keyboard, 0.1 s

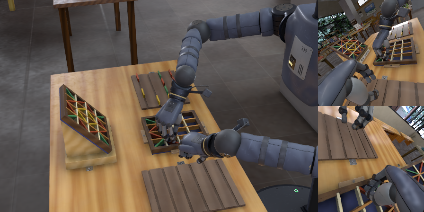R 16 897 1237, 0 100 0, -59 0 -81, 0, tips 15 41 124, 24 50 125, 7 51 125, -10 40 63, -21 39 57. L 80 836 1058, -6 94 33, 72 27 -64, 24, tips 15 -27 124, 24 -66 125, 6 -66 126, -10 -40 66, -21 -39 60. Base. Camera 929, -2 53 85, 100 3 0

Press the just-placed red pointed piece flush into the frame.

R> r5 thumb -1 -5 0 index 1 4 0 middle 0 5 1 L> x1
